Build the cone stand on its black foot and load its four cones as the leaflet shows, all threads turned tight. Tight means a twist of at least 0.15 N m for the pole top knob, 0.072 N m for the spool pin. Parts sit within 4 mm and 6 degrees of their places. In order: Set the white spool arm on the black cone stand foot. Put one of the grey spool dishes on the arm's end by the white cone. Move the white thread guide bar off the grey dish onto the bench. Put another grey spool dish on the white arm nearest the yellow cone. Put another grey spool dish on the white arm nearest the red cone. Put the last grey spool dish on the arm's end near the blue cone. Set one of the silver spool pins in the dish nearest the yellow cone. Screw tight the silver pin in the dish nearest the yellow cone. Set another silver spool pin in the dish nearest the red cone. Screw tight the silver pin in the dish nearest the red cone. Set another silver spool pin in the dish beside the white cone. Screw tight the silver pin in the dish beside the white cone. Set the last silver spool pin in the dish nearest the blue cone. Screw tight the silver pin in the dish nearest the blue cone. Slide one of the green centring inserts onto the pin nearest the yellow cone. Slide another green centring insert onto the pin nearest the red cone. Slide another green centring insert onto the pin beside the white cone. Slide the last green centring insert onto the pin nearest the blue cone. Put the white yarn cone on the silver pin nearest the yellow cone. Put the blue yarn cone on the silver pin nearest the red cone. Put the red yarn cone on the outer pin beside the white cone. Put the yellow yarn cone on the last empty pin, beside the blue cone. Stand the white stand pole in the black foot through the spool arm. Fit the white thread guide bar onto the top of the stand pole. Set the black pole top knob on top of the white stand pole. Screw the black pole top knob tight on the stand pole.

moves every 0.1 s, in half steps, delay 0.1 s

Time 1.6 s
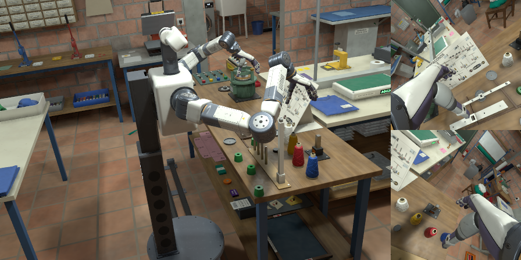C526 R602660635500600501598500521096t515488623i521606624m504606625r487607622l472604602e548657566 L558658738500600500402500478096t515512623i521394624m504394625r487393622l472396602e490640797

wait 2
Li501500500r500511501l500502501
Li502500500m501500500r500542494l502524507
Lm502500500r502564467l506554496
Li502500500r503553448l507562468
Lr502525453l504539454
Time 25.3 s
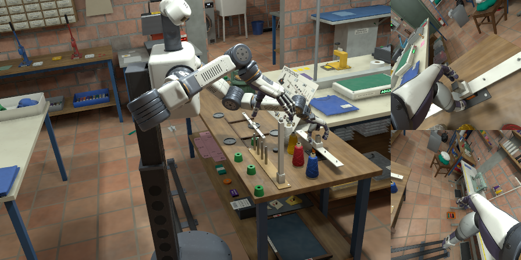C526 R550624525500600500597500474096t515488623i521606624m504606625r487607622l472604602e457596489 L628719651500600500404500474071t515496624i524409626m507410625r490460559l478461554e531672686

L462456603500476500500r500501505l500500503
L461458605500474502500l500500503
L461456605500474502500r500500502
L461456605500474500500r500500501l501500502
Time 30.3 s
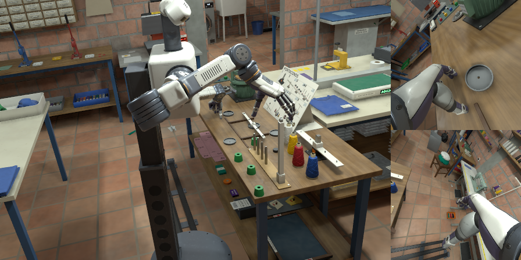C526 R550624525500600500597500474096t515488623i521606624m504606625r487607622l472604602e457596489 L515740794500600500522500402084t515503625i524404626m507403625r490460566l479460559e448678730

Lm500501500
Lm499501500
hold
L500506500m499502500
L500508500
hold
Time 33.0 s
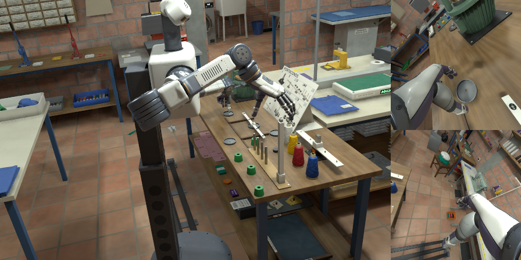C526 R550624525500600500597500474096t515488623i521606624m504606625r487607622l472604602e457596489 L530731797500600500522500402084t515503625i524404626m506404626r490460566l479460559e461677735

hold
L500500500
hold
hold
L500518498
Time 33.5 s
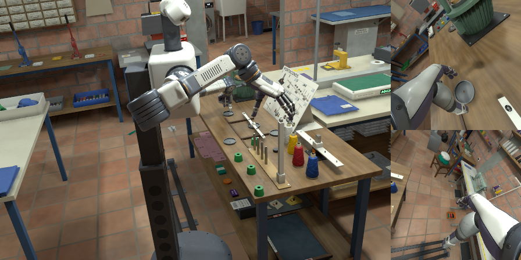C526 R550624525500600500597500474096t515488623i521606624m504606625r487607622l472604602e457596489 L531731798500600500522500402084t515503625i524404626m506404626r490460566l479460559e462677736

L500534498500500502500
L500544498
L500538500
L500526500
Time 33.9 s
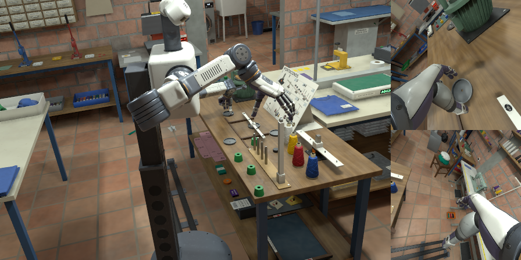C526 R550624525500600500597500474096t515488623i521606624m504606625r487607622l472604602e457596489 L531737797499600500522500402084t515503625i524404626m506404626r490460566l479460559e463679734

hold
L500500500
hold
hold
Lt500495500i500504500m500504500
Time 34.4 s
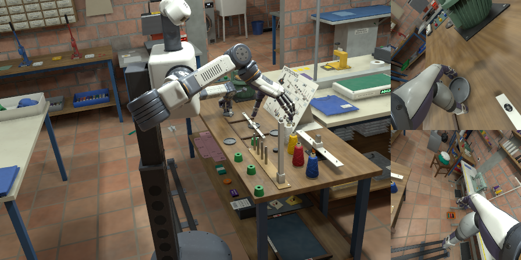C526 R550624525500600500597500474096t515488623i521606624m504606625r487607622l472604602e457596489 L531739797499600500522500402084t515503625i524404626m506404626r490460566l479460559e464679734

hold
Li500504500m500504500
Lt500496500i500504500m500505500
Lt500496500i500504500
Lt500496500i500504500m500505500
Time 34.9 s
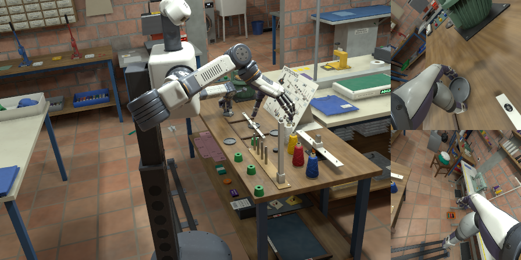C526 R550624525500600500597500474096t515488623i521606624m504606625r487607622l472604602e457596489 L531739797499600500522500402072t515497625i524409626m506410626r490460566l479460559e464679734

Lt500496500i500504500m500505500
Lt500496500i500504500m500505500
Lt500501500i500504500m500500499
Lt500496500i500501500m500502499
Lt500489500i500503500m500504499r500500498l500500499
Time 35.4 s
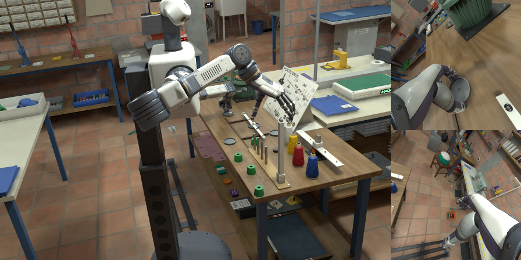C526 R550624525500600500597500474096t515488623i521606624m504606625r487607622l472604602e457596489 L531739797499600500522500402067t515496624i524414626m506413625r490460566l479460559e464679734

Lt500481499i499506500m500508499r500500497l500500497
L500492500t501481499i499507500m500509499
L500476500t501482499i499509500m500510499r500500497
L500464500t501482499i499510500m500511499r500500497l501499498
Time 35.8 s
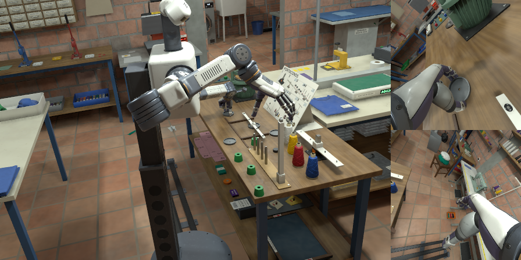C526 R550624525500600500597500474096t515488623i521606624m504606625r487607622l472604602e457596489 L531738797499600500522500402064t515493624i524413625m506413625r490460563l479460556e463679734

L500460500l501499498
L500470500r500500497l501499498
Lm500510499l500500498
Lr500499497l500500498
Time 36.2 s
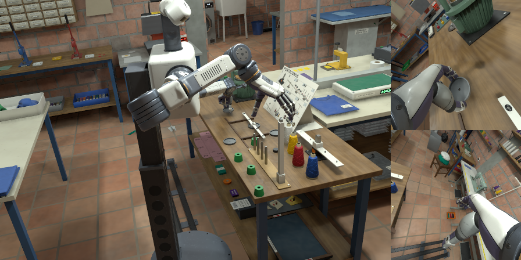C526 R550624525500600500597500474096t515488623i521606624m504606625r487607622l472604602e457596489 L531732797500600500522500402064t515493624i524414626m506414625r490460560l479459554e462678735

hold
Lr500499498l500499498
L501498496500502500500
L506488478500508500500r500499498
L513478459500516500500
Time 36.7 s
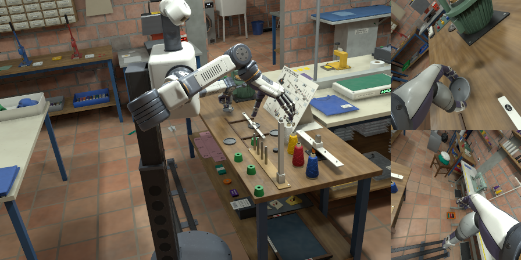C526 R550624525500600500597500474096t515488623i521606624m504606625r487607622l472604602e457596489 L531731797499600500521500402064t515493624i524414626m506414625r490459557l478459551e462678735

L522464435500528500500e469496498
L529454417500536500500r499498499e465492500
L535448404500540500500e470492502
L536446400500540500500e478494502
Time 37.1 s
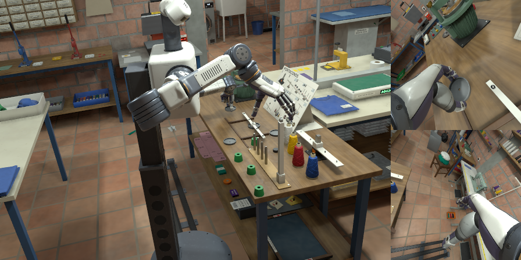C526 R550624525500600500597500474096t515488623i521606624m504606625r487607622l472604602e457596489 L536724784499600501502501400064t515493624i524414626m506414625r490457556l478458551e456677735

L536446400498540500500e485492505
L536446402498542500500e491492508
L539450403498542500500e500492510
L542458407498542500500e510494512
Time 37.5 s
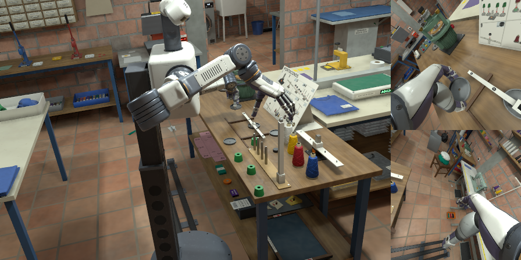C526 R550624525500600500597500474096t515488623i521606624m504606625r487607622l472604602e457596489 L542715766500600501478500402064t515493624i524414626m506414625r490457556l478458551e454676735

L550468411498542498500e523496512
L556482418498542500500
L563490423500542500500
L565496425500542500500
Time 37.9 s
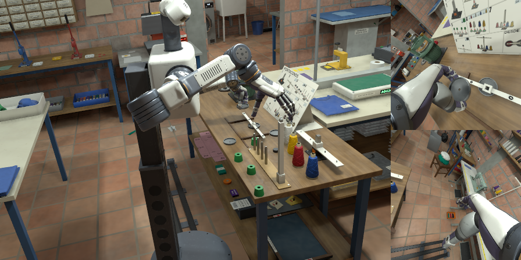C526 R550624525500600500597500474096t515488623i521606624m504606625r487607622l472604602e457596489 L553708747499600500448500414064t515493624i524414626m506414625r490457556l478458551e460675738

L566500427498542498500
L566502427498542498500
L566500427498542498500
L564500427500542500500
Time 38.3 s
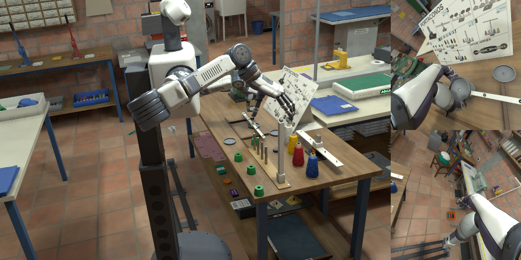C526 R550624525500600500597500474096t515488623i521606624m504606625r487607622l472604602e457596489 L564708734500600500429500430064t515493624i524414626m506414625r490457556l478458551e467676738

L566500427500542500500
L566502429500542500500
L570502430498542498500
L573504435498540498500
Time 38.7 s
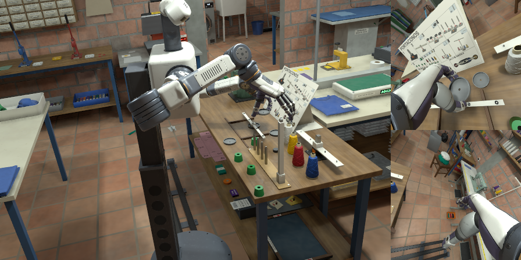C526 R550624525500600500597500474096t515488623i521606624m504606625r487607622l472604602e457596489 L579708718499600501410500456064t515493624i524414626m506414625r490457556l478458551e482677736

L580508440498542498500
L587512445500542500500
L592514450500542500500
L595516452500540498500
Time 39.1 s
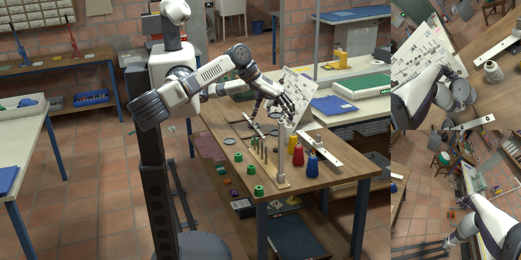C526 R550624525500600500597500474096t515488623i521606624m504606625r487607622l472604602e457596489 L595710707499600500401499483064t515493624i524414626m506414625r490457556l478458551e497676731

L595518454500542498500
L593518454498542498500
L592516456498540498500
L584514462500536498500
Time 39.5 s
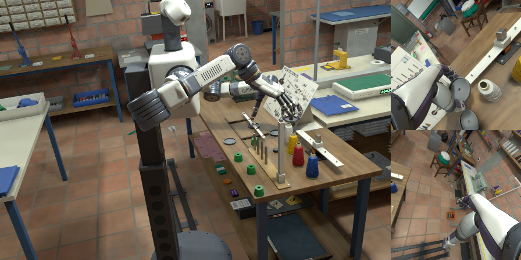C526 R550624525500600500597500474096t515488623i521606624m504606625r487607622l472604602e457596489 L613713698499600500401499511064t515493624i524414626m506414625r490457556l478458551e513672725

L567512469500528500500
L549510477500520500500
L528506487500512498500
hold
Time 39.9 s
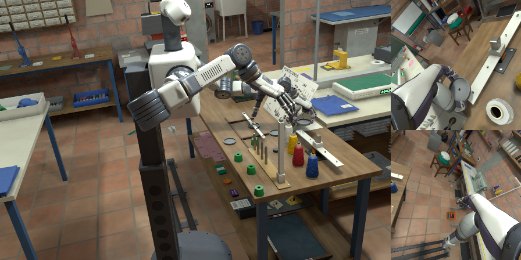C526 R550624525500600500597500474096t515488623i521606624m504606625r487607622l472604602e457596489 L625715692499600500404499528064t515493624i524414626m506414625r490457556l478458551e523669719

hold
hold
hold
L500500500
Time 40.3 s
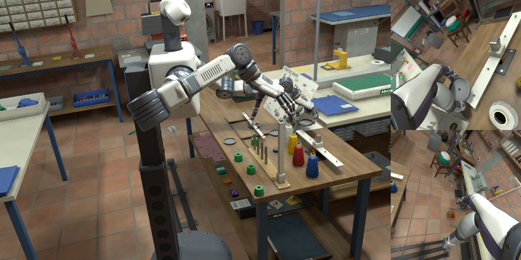C526 R550624525500600500597500474096t515488623i521606624m504606625r487607622l472604602e457596489 L626716692500600500405500530064t515493624i524414626m506414625r490457556l478458551e524668718

R500500500
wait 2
L484512493
L471526487
L464536484
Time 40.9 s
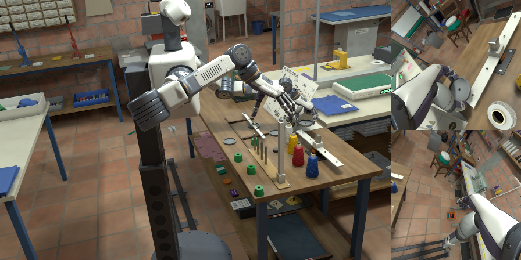C526 R550624525500600500597500474096t515488623i521606624m504606625r487607622l472604602e457596489 L624718690500600500405500530064t515493624i524414626m506414625r490457556l478458551e521670719

L471532487
L482530489
L493526495
L500524498
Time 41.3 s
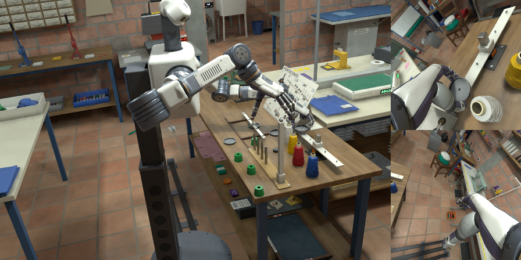C526 R550624525500600500597500474096t515488623i521606624m504606625r487607622l472604602e457596489 L620724688500600500405500530064t515493624i524414626m506414625r490457556l478458551e518673718

L500522500
L500518500498500500500
L500510502496500501500
L502508502496500499500
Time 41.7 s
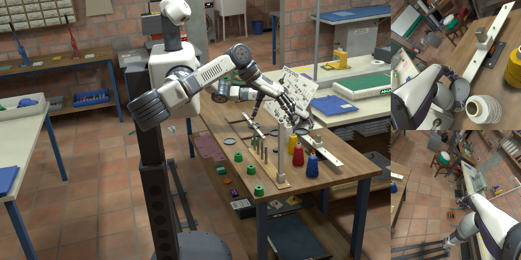C526 R550624525500600500597500474096t515488623i521606624m504606625r487607622l472604602e457596489 L620727688500600499405500530064t515493624i524414626m506414625r490457556l478458551e518674717

L502508502496500499500
hold
hold
hold
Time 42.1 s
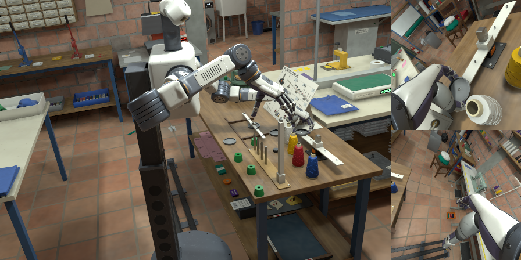C526 R550624525500600500597500474096t515488623i521606624m504606625r487607622l472604602e457596489 L620728688501600497405502530064t515494625i524414626m506414625r490457556l478458551e518674717

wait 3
Lt500490500i500505500m500505499
L500500500t500499500i500501500m500501500
Lt500502500i500498500m500498500
L500494500t500504500i500496500m500496500
L500476502t500508500i500490500m500490500r500501502l500501502
L495458505500498500500t500508500m500490500r500502504l500501503
L474460525500492500500t500505500m500494500r501504505l500501503
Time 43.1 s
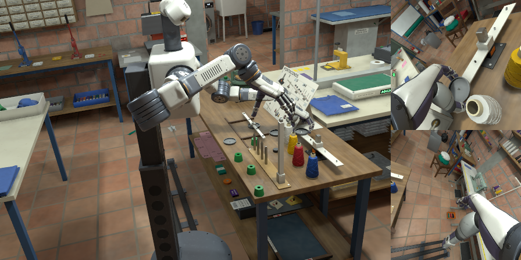C526 R550624525500600500597500474096t515488623i521606624m504606625r487607622l472604602e457596489 L620725689500600497405501530078t515500625i524407626m506407625r490457557l478459552e517673719

L446476549500486500500t500501500i500499500r500502506l501501505
L425490569502482500500m501500500r500500504
L417496577502480500500r500499503l501501504
L415500579502480502500r500500502e415496565
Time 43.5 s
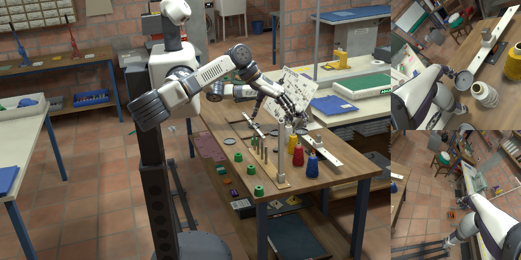C526 R550624525500600500597500474096t515488623i521606624m504606625r487607622l472604602e457596489 L612721696501600497403502522084t515503624i524404626m506403625r490460563l479460557e508674726

L415502579500480502500r500500502
L417500577502480502500r500500502l500500501
L417500577502478502500l500500501
L419500576502478502500
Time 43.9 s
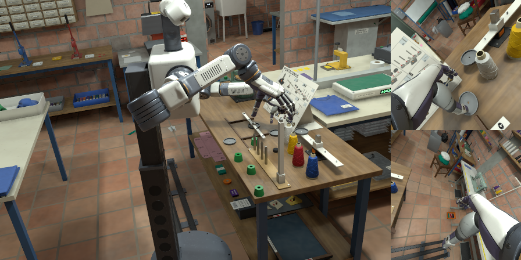C526 R550624525500600500597500474096t515488623i521606624m504606625r487607622l472604602e457596489 L593721714501600499400501507084t515503624i524404626m507403625r490460565l479461559e487672740

L417500577500480502500
L417504577502480502500
L419510576502480502500
L424518571502480502500
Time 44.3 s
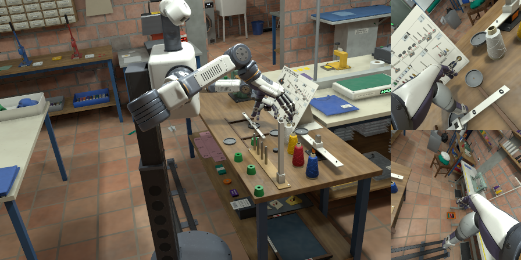C526 R550624525500600500597500474096t515488623i521606624m504606625r487607622l472604602e457596489 L576721729500600500400500492084t515503624i524404626m507403625r490459566l479461560e470666748

L433522564502484502500
L444524551500486502500
L460520538500490500500
L479514520
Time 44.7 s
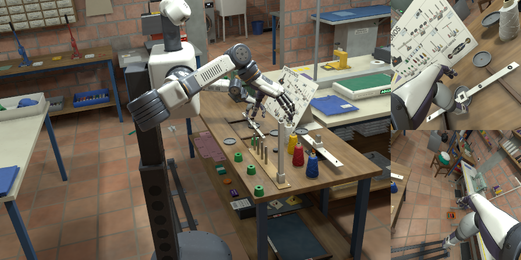C526 R550624525500600500597500474096t515488623i521606624m504606625r487607622l472604602e457596489 L564725740500600501402500482084t515503624i524404626m507403625r490459566l479461560e459662750

hold
hold
hold
hold
L500518500t500488500i500511500m500512500
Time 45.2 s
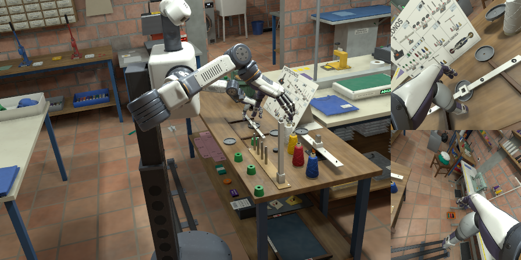C526 R550624525500600500597500474096t515488623i521606624m504606625r487607622l472604602e457596489 L562726742500600501402500480084t515503624i524404626m507403625r490459566l479461560e458662750

L502534498
L502544498t500489500i500510500m500512500
L502538500t500490500i500510500m500512500
L500526500t500491500i500509500m500505500
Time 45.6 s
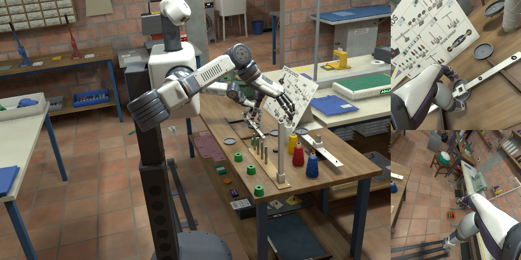C526 R550624525500600500597500474096t515488623i521606624m504606625r487607622l472604602e457596489 L562731742500600501402500481062t515492625i524414626m507415625r490459566l479461560e459664748

L500510500t500497500i500504500m500505500
Lt500498500i500503500m500503500
Lm500502500
Lt500493499i499506499m500504499r500500499l500500499
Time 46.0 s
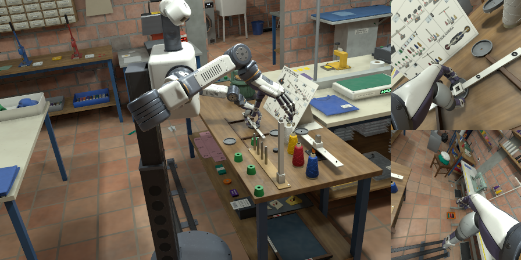C526 R550624525500600500597500474096t515488623i521606624m504606625r487607622l472604602e457596489 L563735742500600501402500480047t515485625i524422626m507423626r490459566l479461560e459666747

Lt500496500i500507500m500505500r500501500l501500500
Lt500495500i500506500m500505500l501500500
Lt500496500i500505500m500505500r500500501l500500501
Lt500496500i500506500m500505500
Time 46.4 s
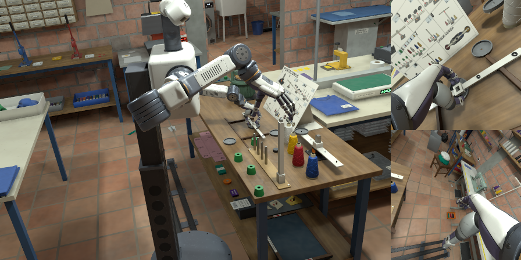C526 R550624525500600500597500474096t515488623i521606624m504606625r487607622l472604602e457596489 L563735742500600501402500480036t515480624i524429626m507428625r490460566l479461559e459666747

Lt500496500i500506500m500505500
Lt500496500i500501500m500505500
Lt500495500i500498500m500505500
Lt500495500m500505500
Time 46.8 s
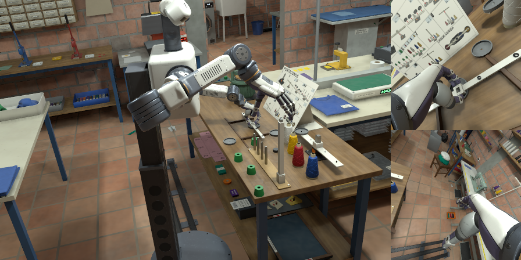C526 R550624525500600500597500474096t515488623i521606624m504606625r487607622l472604602e457596489 L563735742500600501402500480027t515476625i524434626m507434625r490460566l479461560e459666747

Lt500496499i500504499m500502499
Lt501485496i499511498m499507497r500500497l500500498
Lt502474491i498515496m499512494l501500497
Lt503471489i498514495m499514493r500500497
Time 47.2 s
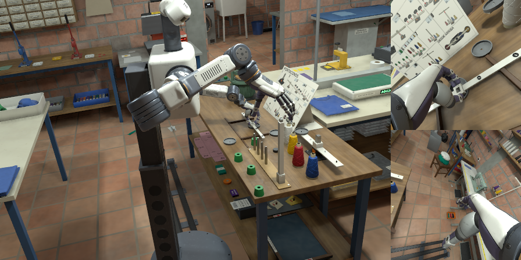C526 R550624525500600500597500474096t515488623i521606624m504606625r487607622l472604602e457596489 L563734742500600501402500480023t515473624i524435625m506435625r490460565l478461559e459666747

L500492500t503471489i498515495m499515494r500500497l501499497
L500480500t503475491m500512495r500500497
L500470502t502479492i499509497m500511496r500500497l500500498
L502460502t503478492i499509497r500500497l500500498
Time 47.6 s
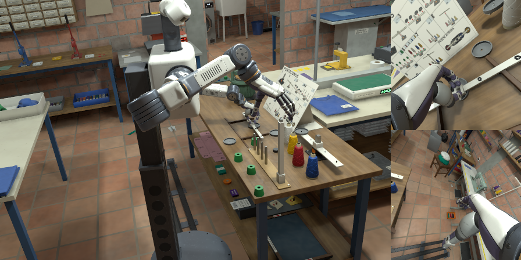C526 R550624525500600500597500474096t515488623i521606624m504606625r487607622l472604602e457597489 L562732742500600501402500480013t515467623i523441624m506438624r490460561l479460556e459664748

L500468500t503477491i499509497m499512495l500500498
L500482498t504477491r500499497l500499498
hold
Ll500499498
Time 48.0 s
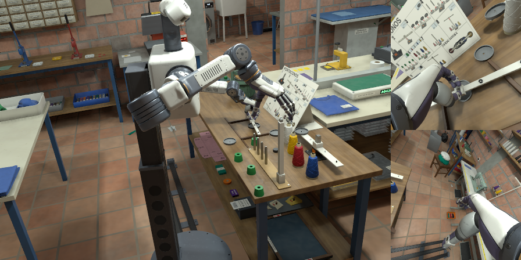C526 R550624525500600500597500474096t515488623i521606624m504606625r487607622l472604602e457596489 L562727742500600501402500480012t514467623i523442624m507437625r490460559l479460553e458663750

hold
L501498504r499499499
L510498521500498500500
L522498543502496500500
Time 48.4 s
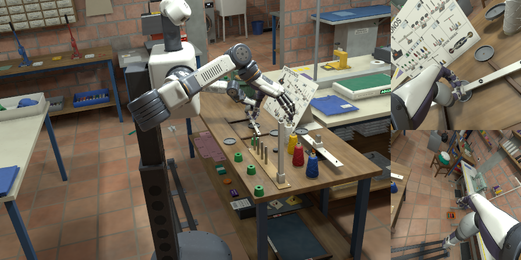C526 R550624525500600500597500474096t515488623i521606624m504606625r487607622l472604602e457596489 L563727742500600501402500480012t514467623i523442624m507437625r490459557l478459552e459662750

L540500570502492500500r500499499l500499499
L549500586502490498500
L553504598502488498500
L553508600504488497500
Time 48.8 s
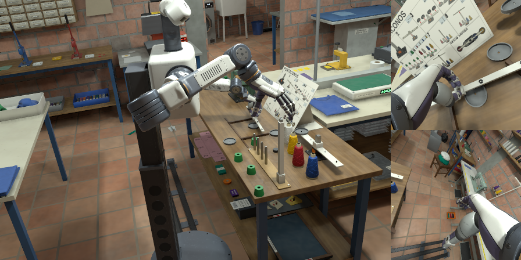C526 R550624525500600500597500474096t515488623i521606624m504606625r487607622l472604602e457596489 L570727756500600502403501475012t514467623i523442624m507437625r490458556l478458551e467661752

L547516589504488497500
L540524574504490497500
L525532546
L515534528502496500500
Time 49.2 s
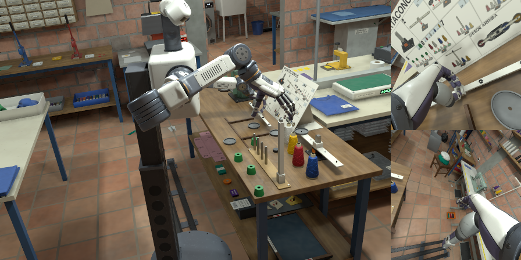C526 R550624525500600500597500474096t515488623i521606624m504606625r487607622l472604602e457596489 L579731773502600504405503468012t514467623i523442624m507437625r490458556l478458551e477663750

L506536509
L501534504
L500520500
L498510500
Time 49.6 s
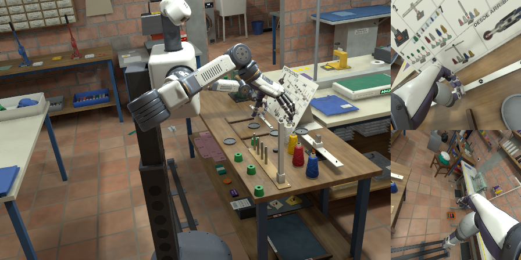C526 R550624525500600500597500474096t515488623i521606624m504606625r487607622l472604602e457596489 L581737775502600504406503467012t514467623i523442624m507437625r490458556l478458551e480665748

hold
hold
hold
Lt504482493i499505498m499509496r500500501l500501501
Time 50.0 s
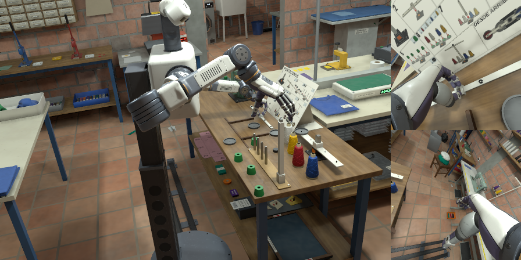C526 R550624525500600500597500474096t515488623i521606624m504606625r487607622l472604602e457596489 L581737775502600504406503467012t513467623i523442624m507437625r490458556l478458551e480666748

L496508499t502503500i501488502m499492500r500500503l501502502
Lt502527503i503470503m500478502r500502508l501501505
L498504498t502532502i503465502m500472501l501502505
L495488495498498500500t502536501i499470499m500477501r500501503
L493466485498494500500t500522498i498486498m500485499r500500502l500500502
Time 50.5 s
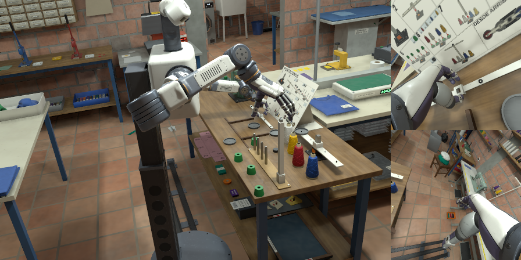C526 R550624525500600500597500474096t515488623i521606624m504606625r487607622l472604602e457597489 L580737775502600504406503467052t515485626i526417627m507419627r490459562l479460555e480666748

L478458461498486500500t500509499i498495499r500500502l500500502
L465468431498476502500t499502500m500496499
L455484411498468500500r500500502l500500502
L454494407496464501500
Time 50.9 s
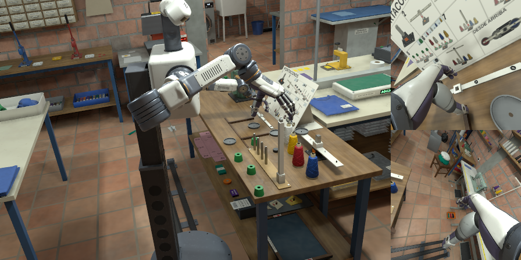C526 R550624525500600500597500474096t515488623i521606624m504606625r487607622l472604602e457597489 L576731766501600503410502457085t515504624i524403625m506404625r490460565l478461558e471668746

L454500409496464501500t500499500l500500501
L458500418496468503500
L465500433498474502500
L475500452498482500500
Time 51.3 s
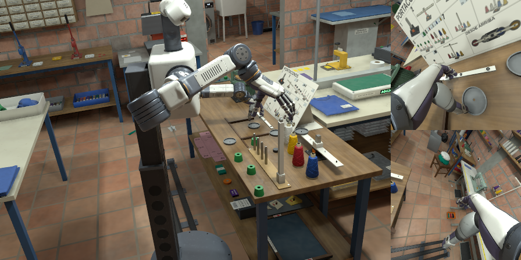C526 R550624525500600500597500474096t515488623i521606624m504606625r487607622l472604602e457596489 L567730749500600501422501437084t515503625i524403625m506404625r490460566l478461559e464677737

L487502474498490500500
L496502491
hold
hold
